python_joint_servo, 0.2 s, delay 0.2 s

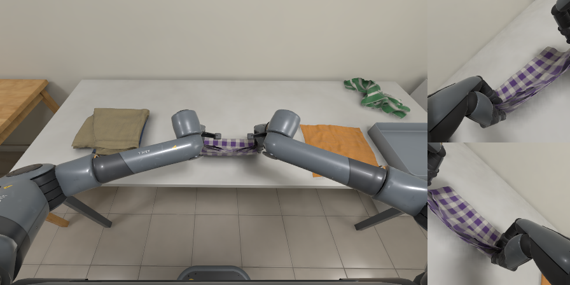R joints 34 56 -56 111 33 -66 60, 561 -175 884, -13 -2 -99, 99 6 -13, 0, tips 16 35 124, 24 51 125, 6 52 125, -13 48 121. L joints 44 40 -66 104 28 -74 69, 561 55 884, -13 2 -99, -99 7 13, 0, tips 16 -36 124, 24 -52 125, 6 -52 125, -13 -48 121. Torso joints 716. Base. Head 0 52. Camera 126 0 1464, 62 0 -78, 0 -100 0
right.servo_j([0.587, 0.973, -0.984, 1.931, 0.568, -1.150, 1.047])
right.gripper.move(0.000)
right.move_thumb(0.016, 0.035, 0.124)
right.move_index(0.024, 0.051, 0.125)
right.move_middle(0.006, 0.052, 0.125)
right.move_ring(-0.013, 0.048, 0.121)
left.servo_j([0.765, 0.705, -1.148, 1.824, 0.494, -1.283, 1.212])
left.gripper.move(0.000)
left.move_thumb(0.016, -0.036, 0.124)
left.move_index(0.024, -0.052, 0.125)
left.move_middle(0.006, -0.052, 0.125)
left.move_ring(-0.013, -0.048, 0.121)
torso.move(0.716)
base.move(0.000, 0.000, 0.000)
head.move(-0.001, 0.902)

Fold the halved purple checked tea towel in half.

right.servo_j([0.520, 0.988, -1.000, 1.976, 0.499, -1.135, 1.086])
right.move_thumb(0.019, 0.057, 0.117)
right.move_index(0.023, 0.038, 0.120)
right.move_middle(0.006, 0.046, 0.122)
left.servo_j([0.709, 0.717, -1.173, 1.867, 0.430, -1.279, 1.249])
left.move_thumb(0.019, -0.058, 0.116)
left.move_index(0.023, -0.038, 0.120)
left.move_middle(0.006, -0.045, 0.121)
head.move(-0.003, 0.902)
